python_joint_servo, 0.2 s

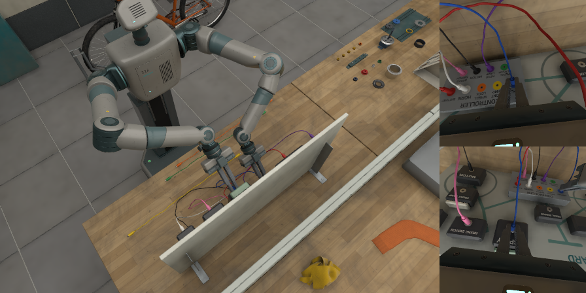R joints 116 18 -121 101 -118 59 -84, 764 -60 1190, 71 0 -70, 0 100 0, 12. L joints 94 26 -125 100 -147 56 -75, 759 140 971, 70 -1 -71, 1 100 0, 12. Torso joints 817. Base. Camera 1095 -351 2341, -39 28 -88, 62 79 -3
right.servo_j([2.029, 0.311, -2.115, 1.756, -2.065, 1.037, -1.474])
right.gripper.move(0.012)
left.servo_j([1.638, 0.451, -2.179, 1.741, -2.559, 0.972, -1.310])
left.gripper.move(0.012)
torso.move(0.817)
base.move(0.000, 0.000, 0.000)

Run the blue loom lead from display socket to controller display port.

right.servo_j([2.010, 0.304, -2.120, 1.709, -2.092, 1.017, -1.485])
right.gripper.move(0.000)
left.servo_j([1.621, 0.438, -2.173, 1.681, -2.590, 0.952, -1.310])
left.gripper.move(0.000)
